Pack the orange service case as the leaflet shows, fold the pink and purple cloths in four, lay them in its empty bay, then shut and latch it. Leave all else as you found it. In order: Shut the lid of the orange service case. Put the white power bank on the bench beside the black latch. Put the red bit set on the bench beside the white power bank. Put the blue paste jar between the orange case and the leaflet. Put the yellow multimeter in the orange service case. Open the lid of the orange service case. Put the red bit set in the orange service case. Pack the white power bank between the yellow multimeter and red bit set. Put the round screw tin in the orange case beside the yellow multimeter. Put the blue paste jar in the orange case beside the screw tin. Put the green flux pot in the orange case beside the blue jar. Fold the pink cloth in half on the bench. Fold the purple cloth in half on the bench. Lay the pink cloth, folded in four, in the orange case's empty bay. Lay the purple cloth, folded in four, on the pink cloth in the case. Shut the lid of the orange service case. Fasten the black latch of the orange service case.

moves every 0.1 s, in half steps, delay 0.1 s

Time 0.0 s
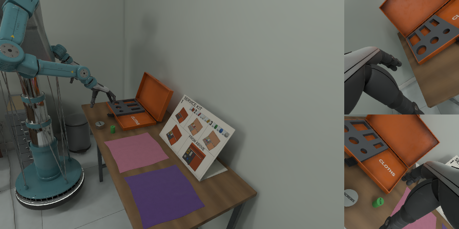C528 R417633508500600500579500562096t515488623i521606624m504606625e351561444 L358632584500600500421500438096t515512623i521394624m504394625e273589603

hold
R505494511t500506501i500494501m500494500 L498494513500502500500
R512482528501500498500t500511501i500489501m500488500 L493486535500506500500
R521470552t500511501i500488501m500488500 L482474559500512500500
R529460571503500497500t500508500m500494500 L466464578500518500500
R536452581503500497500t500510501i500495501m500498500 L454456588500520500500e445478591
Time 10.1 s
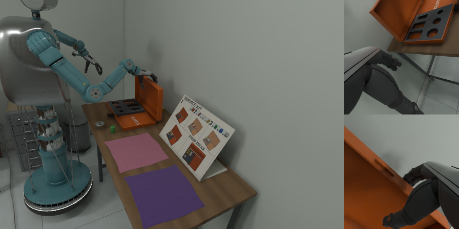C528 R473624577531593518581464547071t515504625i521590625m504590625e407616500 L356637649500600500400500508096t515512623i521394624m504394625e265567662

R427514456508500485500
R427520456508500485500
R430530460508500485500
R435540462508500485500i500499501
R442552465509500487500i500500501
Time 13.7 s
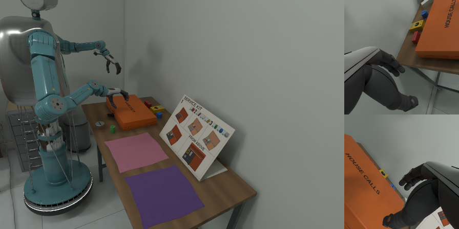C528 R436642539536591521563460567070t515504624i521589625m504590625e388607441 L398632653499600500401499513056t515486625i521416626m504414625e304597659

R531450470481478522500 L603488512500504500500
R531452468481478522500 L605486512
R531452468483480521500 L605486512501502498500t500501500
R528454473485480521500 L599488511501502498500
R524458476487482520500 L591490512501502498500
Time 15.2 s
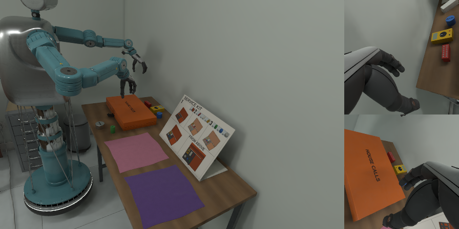C528 R449620524500600500541500591070t515504624i521589625m504590625e409576437 L446626658500600500402500519064t515492624i521414625m504414625e361569633

Le495506504
hold
hold
hold
hold
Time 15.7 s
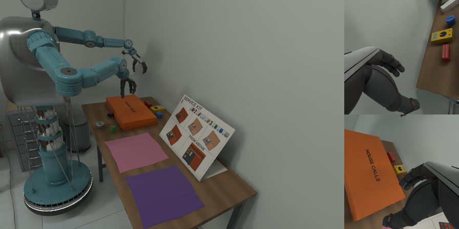C528 R449620524500600500541500591070t515504624i521589625m504590625e409576437 L446626658500600500402500519064t515492624i521414625m504414625e361570633

B501494497
B502483492
B502471487
B503461483
B504453479
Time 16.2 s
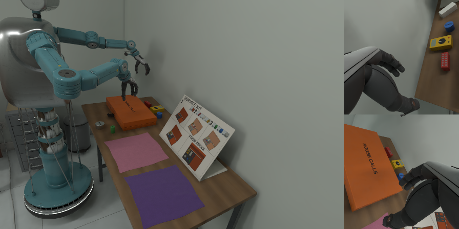C528 R453620513500600500544500590070t515504624i521589625m504590625e411576430 L455627647500600500402500522064t515492624i521414625m504414625e367570627

B505446475
B505441473
B505438471
B505436470
B505436471
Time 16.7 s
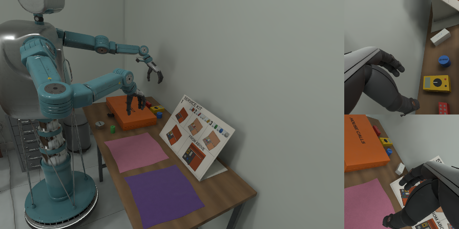C528 R469620473500600500553500585070t515504624i521589625m504590625e417576396 L484626606500600500405500532064t515492624i521414625m504414625e392570596

B505439472
B505443474
B505449476
B504457480
B503467484
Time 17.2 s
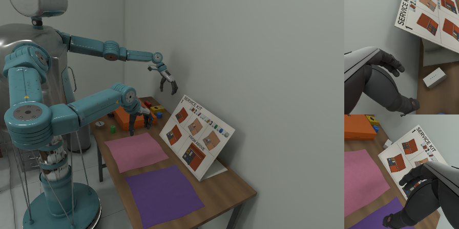C528 R480620428500600500562500579070t515504624i521589625m504590625e421576353 L510626558500600500409499542064t515492624i521414625m504414625e420570555

B502477489
B501487494
hold
hold
hold
